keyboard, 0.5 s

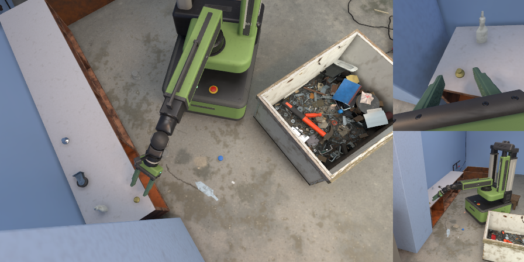R -348 1083 109, -46 60 -66, -82 0 57, 62. Camera 1499, -9 94 32, 100 9 0

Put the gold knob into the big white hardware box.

> a22 f26 s32 i6 l4 x14
